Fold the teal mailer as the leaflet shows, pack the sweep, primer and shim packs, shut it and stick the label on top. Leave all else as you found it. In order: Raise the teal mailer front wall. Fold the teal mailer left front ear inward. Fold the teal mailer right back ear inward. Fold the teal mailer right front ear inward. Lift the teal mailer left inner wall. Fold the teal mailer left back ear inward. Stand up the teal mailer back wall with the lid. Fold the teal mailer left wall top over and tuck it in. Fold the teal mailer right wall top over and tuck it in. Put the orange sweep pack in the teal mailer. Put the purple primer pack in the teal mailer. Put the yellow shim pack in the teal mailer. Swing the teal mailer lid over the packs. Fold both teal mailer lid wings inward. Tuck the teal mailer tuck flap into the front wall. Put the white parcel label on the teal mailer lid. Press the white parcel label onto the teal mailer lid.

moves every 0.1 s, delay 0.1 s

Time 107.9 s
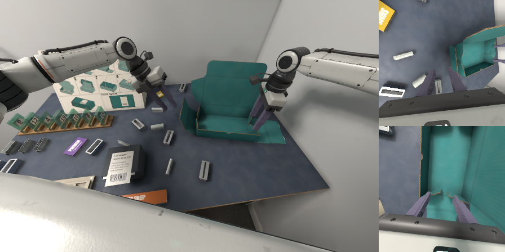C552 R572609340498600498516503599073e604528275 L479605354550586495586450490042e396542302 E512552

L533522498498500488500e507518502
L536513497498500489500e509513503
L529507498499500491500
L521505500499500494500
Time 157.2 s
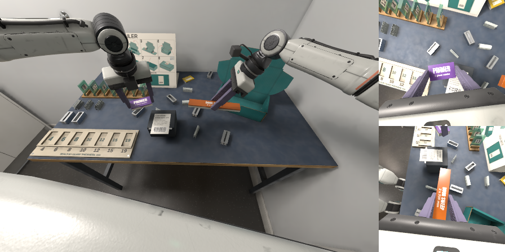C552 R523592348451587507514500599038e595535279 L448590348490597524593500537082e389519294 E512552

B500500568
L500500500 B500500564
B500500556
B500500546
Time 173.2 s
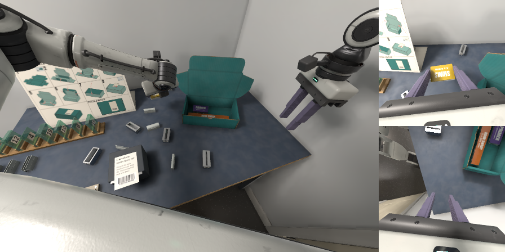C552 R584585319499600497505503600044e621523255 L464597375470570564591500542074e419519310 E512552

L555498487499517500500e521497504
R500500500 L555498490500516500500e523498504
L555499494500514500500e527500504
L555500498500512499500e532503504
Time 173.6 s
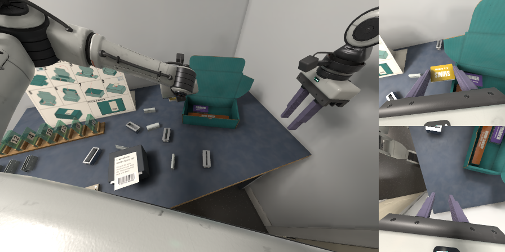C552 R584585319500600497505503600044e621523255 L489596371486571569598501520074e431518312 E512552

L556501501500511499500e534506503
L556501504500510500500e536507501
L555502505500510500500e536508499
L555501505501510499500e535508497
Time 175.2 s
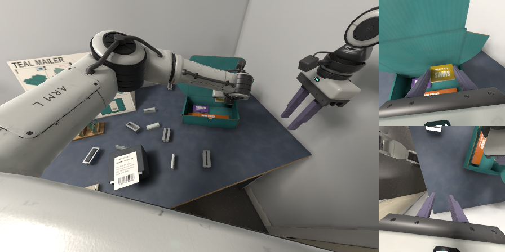C552 R584585319499600497505503600044e621523255 L541606374509571570599500487074e467532309 E512552

L500536499
L500531499
L500526500
L500520500
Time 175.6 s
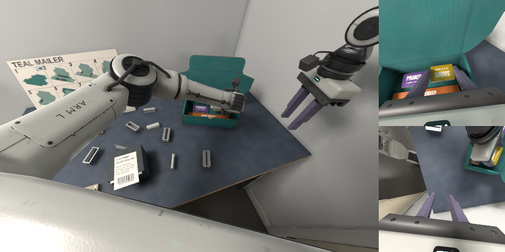C552 R584585318499600497505503600044e621523255 L541620374509571570599500487074e469541308 E512552

L500513500500500500510
L500506500500500500509
hold
hold
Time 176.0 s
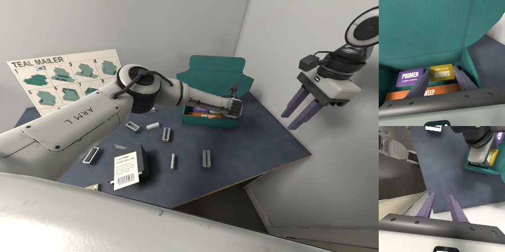C552 R584585319499600497505503600044e621523255 L541624374509571570599500487083e470543307 E512552

hold
hold
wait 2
L500483500
L500465500e495476505
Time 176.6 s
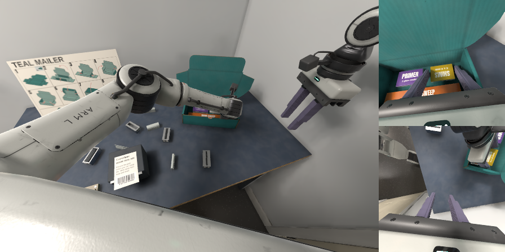C552 R584585318499600497505503600044e620523255 L541621374509571570599500487083e469541308 E512552

Re500495499 L499454500e492468505
L498454500499500500460e491470504
L492471499494501501460
L485492496488503503460
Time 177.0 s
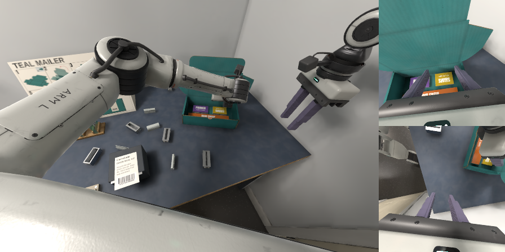C552 R584586319499600497505503600044e620522255 L539604374509573567599500487083e464530310 E512552

L482500496485504503500
L482500495485505503476
L482500495485505503500
L482500495485504503500
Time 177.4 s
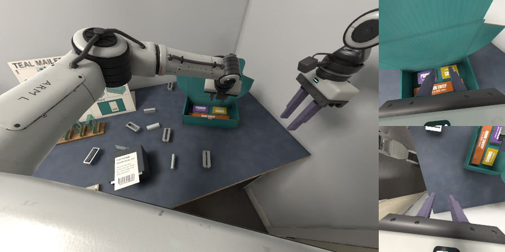C552 R584586319499600497505503600044e621522255 L531604372509587549598501479043e456529312 E512552

L481500495485504504500
L481500495486504504500
L482499495486504503500
L483499495486504503500
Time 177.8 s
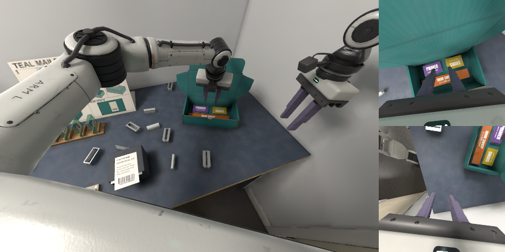C552 R584586319499600497505503600044e620522255 L523603369507596527596500473040e454530313 E512552

L489500496491502502500
hold
hold
hold
R500498500 L500497501e500494499
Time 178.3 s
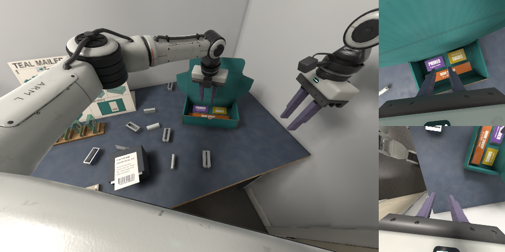C552 R584586319499600497505503600044e620522255 L520603368506598519596500471040e454531313 E512552

R500491500e500493501 L500490501e500487500
R500482500e500484501 L500483500e500482500
R500478500e500478500 L500479499e500478500
R500479500e500478500 L500479499e500478500
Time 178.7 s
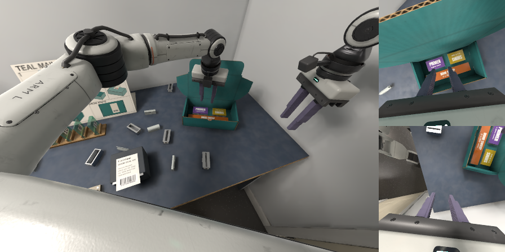C552 R584586319499600497505503600044e621521255 L520603368506598520596500471040e454528313 E512552

R500482500e500481500 L500482500e500481500
R500489500e500489500 L500489500e500489500
hold
hold
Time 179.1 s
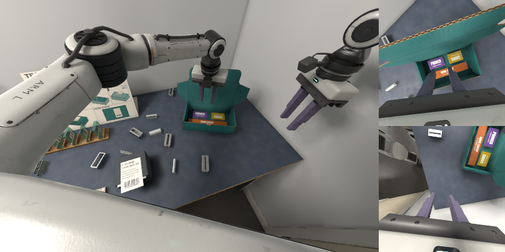C552 R584586319499600497505503600044e621523255 L520603368506598520596500471040e454530313 E512552

B500500502
B500500512
B500500528
R499500501 L498500501 B500500543
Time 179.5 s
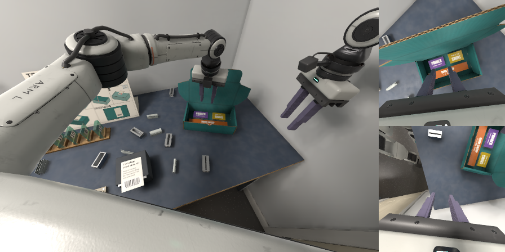C552 R584586319499600497505503600044e620523257 L520603368506598520596500471040e452529312 E512552

R498500501 B500500549
B500500543
B500500528
hold
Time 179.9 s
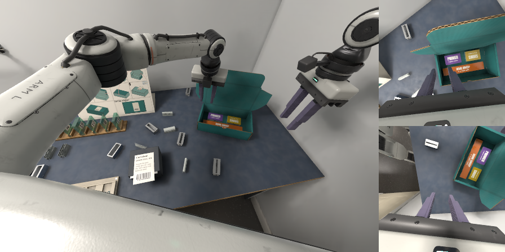C552 R584585319500600496505504600044e620523256 L520603368506598520596500471040e453529312 E512552

R502500499 L502500499
hold
hold
hold
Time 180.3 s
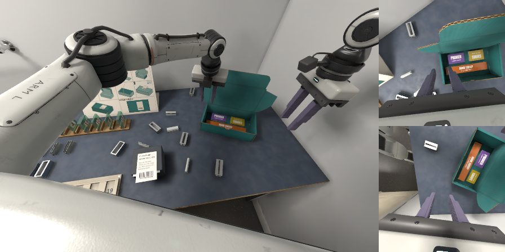C552 R584586319499600497505503600044e620523255 L520603368506598520596500471040e454529313 E512552

L501520502
L502541504500501500500
L502549504
L500547503501501500490
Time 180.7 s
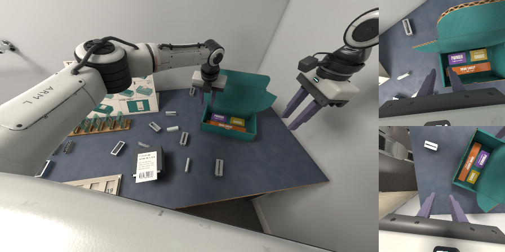C552 R584585319499600497505503600044e620523255 L520615369506598519596500470040e457538312 E512552

L500543501
L500536500e509518496
L500521500
L500506500
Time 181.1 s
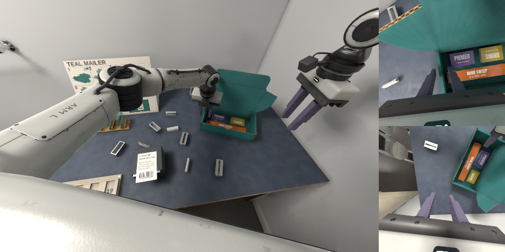C552 R584585319499600497505503600044e621523255 L521633369506598520595500470030e460546310 E512552

hold
L500500500500500500471
hold
hold
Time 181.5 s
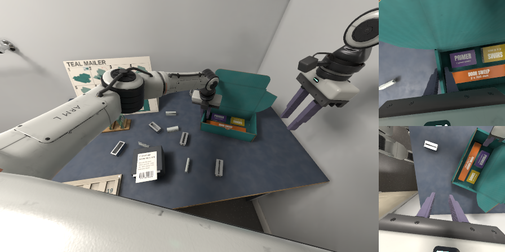C552 R584585319499600497505503600044e621523255 L521633370506598520595500470009e460547310 E512552

hold
L500500498500500500500
L502500490500498500500
L503500480500496500500
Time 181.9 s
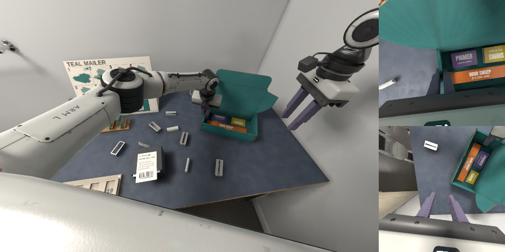C552 R584586319499600497505503600044e621523255 L521633368506598520596500471009e459546311 E512552

L504500473500496500500
L504500469500495500500
L504500467499495500500
R503499502 L504500468499495500500e496492502
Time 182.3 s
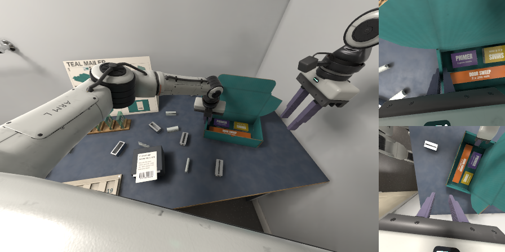C552 R584586319499600497505503600044e621523255 L523633356505598521598500478009e455544312 E512552

R514494510 L505500468500495500500e498490501
R526489519501501500500 L505500467500495500500
R532487526 L505500469500495500500
R532488530502501499500 L504500471499495500500
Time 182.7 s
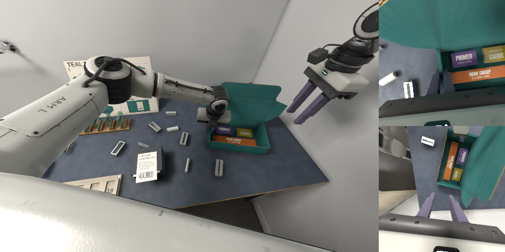C552 R594582326499600497506503600044e619522257 L525633340503598521599500488009e454541313 E512552

R521492535502501499500 L504500475499496500500
R509497538502501499500 L503501481500497501500
R500501535 L501504490500499503500
R496503527 L500506497500500504500
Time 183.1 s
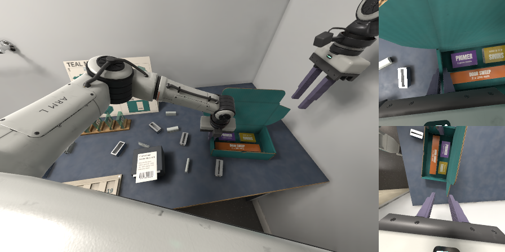C552 R600580341499600499507501600044e609522268 L526633332500598521600501493009e456541312 E512552

R496503515 L499507499
R499502506 L499507499500501503500
hold
R501501501501500500500
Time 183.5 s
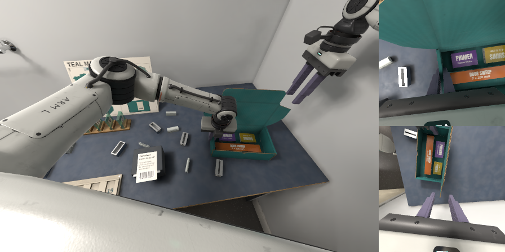C552 R599580345500600499507501600044e606522272 L526633332500598521600502493009e457541312 E512552

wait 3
L500507499500500503500
R501500501
hold
hold
R501501501
hold
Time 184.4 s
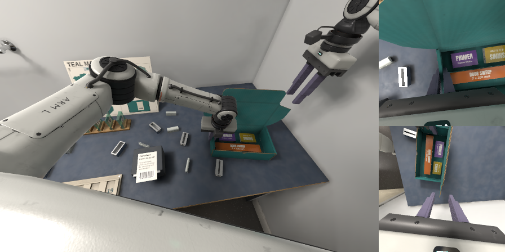C552 R599580346500600500507500600044e606522271 L527633332500598521600502493009e457541312 E512552

R501501501
R491502503499500500500
R473502506497500500500e482497514
R460502506496500500500e477496516 L499507499
R458502505
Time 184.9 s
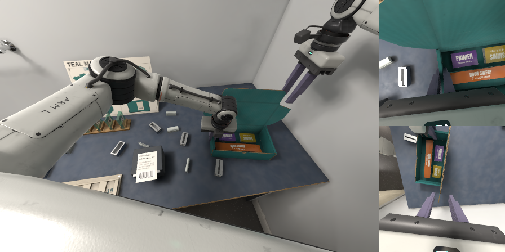C552 R589580347500600497507503600044e600521276 L527633332500598521600502493009e457541312 E512552

R470502503
R487501501
R497501501
hold
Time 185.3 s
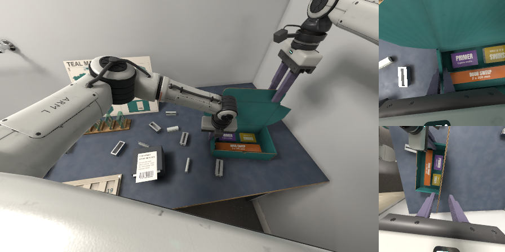C552 R580581348500600496507504600044e597521278 L527633332500598521600502493009e457541312 E512552

R501501501500500501460
R501501501500500501460
R501501500500500500460
R500500500
hold
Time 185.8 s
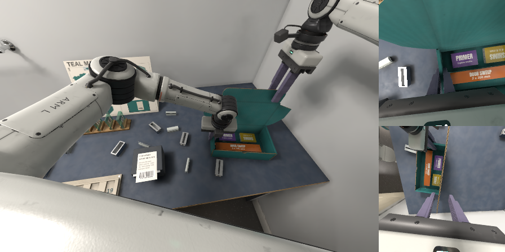C552 R580581348500600496507504600038e597521277 L527633332500598521600502493009e457541312 E512552

R501500501500500500473
hold
hold
hold
hold
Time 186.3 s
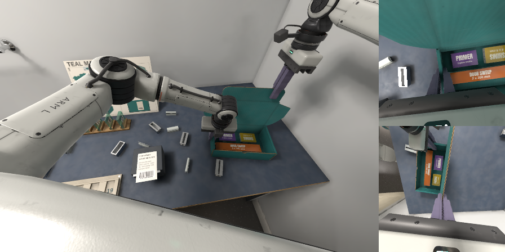C552 R580581348500600496507504600002e597521278 L527633332500598521600502493009e457541312 E512552

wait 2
R501501501505500500500
R501501499512500499500
R501501497517500499500
R501502497519500499500
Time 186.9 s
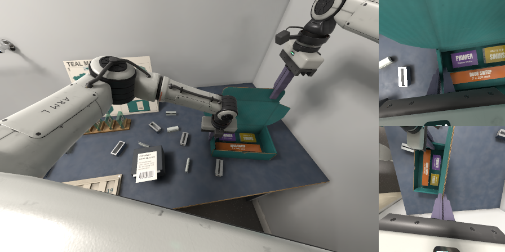C552 R580581347501600505507495600002e603521273 L527633332500598521600502493009e457541312 E512552

R501502498520500499500e532501468
R501502498520500499500
R501503498519500499500
R501503499519500499500
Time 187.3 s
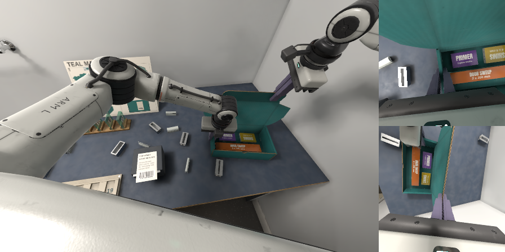C552 R580581345503593536507463593002e620523256 L527633332500598521600502493009e457541312 E512552

R501503499520500499500
R501504499520500499500
R501504499519500499500
R501504500518500499500
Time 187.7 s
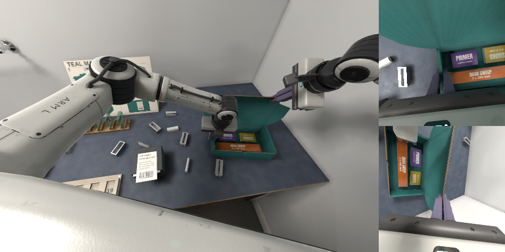C552 R580582344505578563505437578002e627528245 L527633332500598521600502493009e457541312 E512552

R501504500518500499500
R501504499519500499500
R501505500519500499500
R501505500518500499500
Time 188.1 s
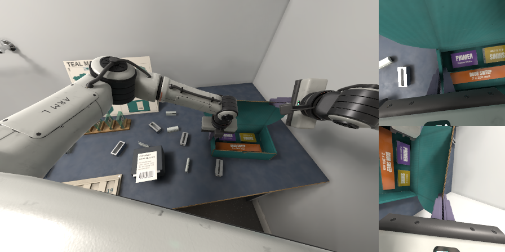C552 R580583343506556583504417556002e631537236 L527633332500598522600502493009e457541312 E512552

R501505500518500499500
R501505501518500499500
R501504501517500499500
R501504501517500499500e497518499
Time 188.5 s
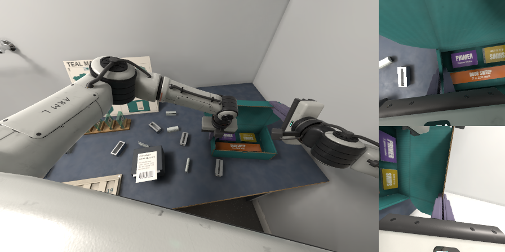C552 R580585342506530595502404530002e631546231 L527633332500598522600502493009e457541312 E512552

R501504501514500499500e497513502
hold
hold
hold
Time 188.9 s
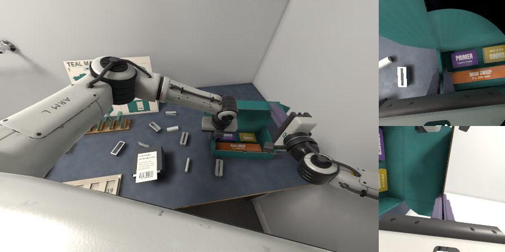C552 R580586342506515599501401515002e631549232 L527633332500598522600502494009e457541312 E512552

hold
R501501501501501500534
hold
hold
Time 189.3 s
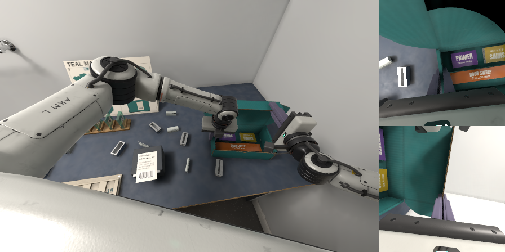C552 R580586342506514599501401514002e631549232 L527633332500598522600502494009e457541312 E512552

hold
hold
hold
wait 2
R500502501500500500500
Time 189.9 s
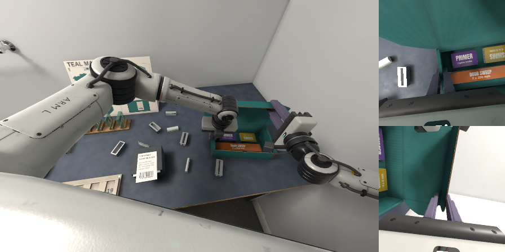C552 R580585342507514599501401514036e631549232 L527633332500598522600502494009e457541312 E512552

hold
hold
hold
R509501500495500500504 L498505499500501502521
R524500498488500501500 L499500500500500501500
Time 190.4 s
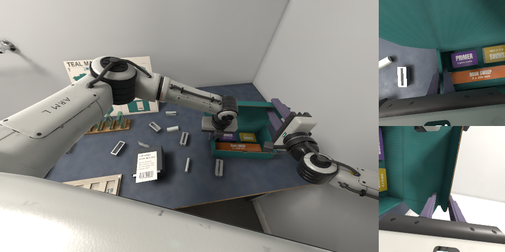C552 R581585342507517598501401517036e631548231 L527633332500598522600501494009e457541312 E512552

R538497496483500501500 L499498500500500500500
R546495494482500501500
R539496497483500502500 L500489501e500490501
R519501501483500502500e501485498 L500471501e499480502
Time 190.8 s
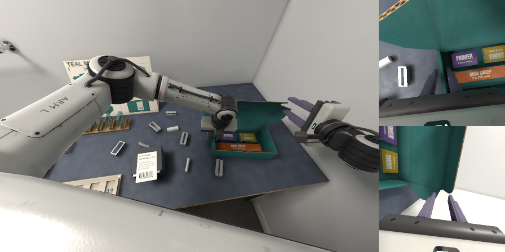C552 R599583340507542591503409541040e634537218 L527630332500598522600501494030e456538312 E512552

R505504504483500501500e501490507 L500458501e496475501
R501505504482500501500e498486520 L499456501e495475500
R502508503482501501500e496485522 L496466498499504501510
R503504504483500501500 L492479495498512502500
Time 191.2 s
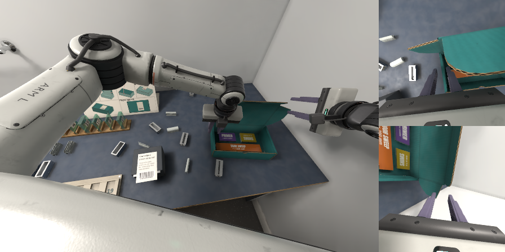C552 R601586342506564577504423564040e633533225 L526613332500598521600502491030e453529313 E512552

R502505503482500502500 L488489494498517502500
R502503503483500502500 L487491494497518501500
R501504502483500501500 L486492494497518502500
R502504502483500501500 L486491494498518502500
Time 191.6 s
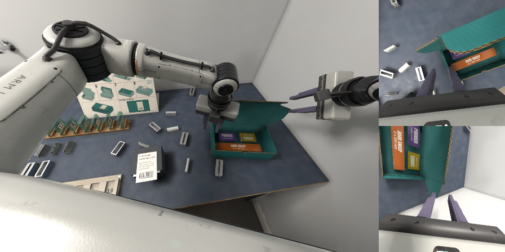C552 R602588343504582557505443582040e630528236 L520608329503598517593503464040e445526314 E512552

R502503503483501501500 L486491496498518502500
R502502503483501501500 L486491499497518502500e484492499
R502502502483500501500e483490531 L486491502497518502500e485494499
R503502502483500501500 L488491506497518502500e488499500
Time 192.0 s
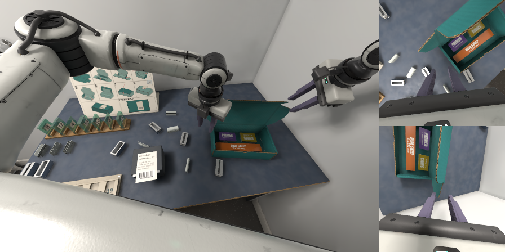C552 R603588344502594533507467594040e624524250 L514604328505599513579504439040e437523314 E512552

R503502503484500501500 L490493510497518502500e491501500
R503503502483500501500 L492494514498518502500e495502500
R503502502483500500500 L495495515498519502500e498501500
R503500502484500500500 L496496516497518502500e501501500
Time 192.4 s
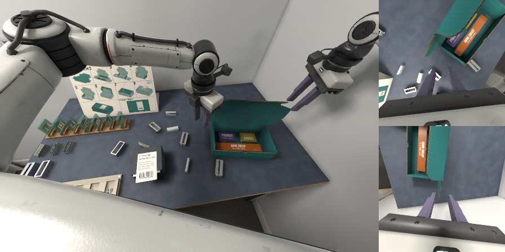C552 R604589345500600507506493600040e612522266 L510601334505600508559503419040e434524314 E512552

R502500502488501500500 L497496516497518502500
R501501501494501500500 L498497516498519502500
L498497516498519501500
L498496516498518501500
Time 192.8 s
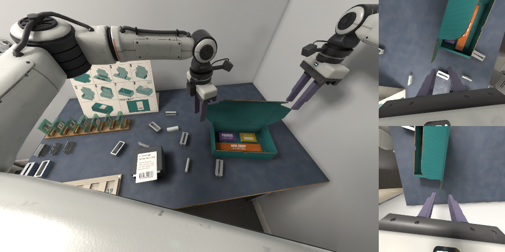C552 R604589346499600496507504600040e603523274 L509599341504600502533500406040e436525314 E512552

L497497517498518502500
L497497517498518502500
L497496516499518501500
L497496516499518501500
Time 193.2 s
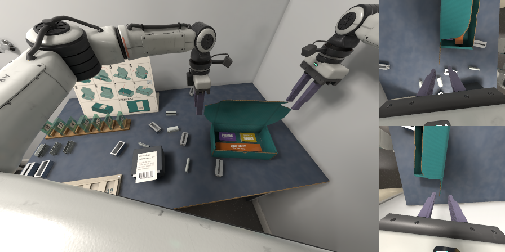C552 R604589346500600496507504600040e603523273 L508598348502600498510497401040e440527314 E512552

L498498513499514502500
L499500506499507501500
L500500501
hold
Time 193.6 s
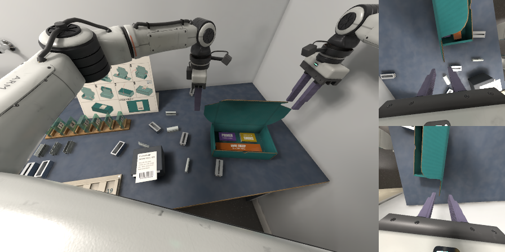C552 R604589346500600496507504600040e603523273 L507597352500600495493495400040e444528314 E512552

hold
R500500500
hold
R499499499 L501500501
hold
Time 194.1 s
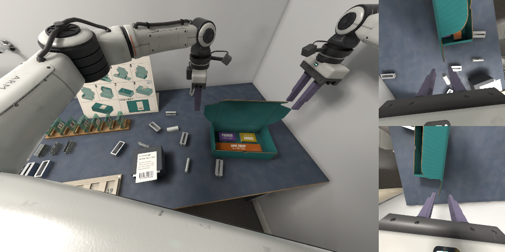C552 R604589346500600496507504600040e603523273 L507597352500600496493496400040e445527314 E512552

hold
hold
L500500494505499500500e490492500
R500503500501500500496 L503501490509498500496
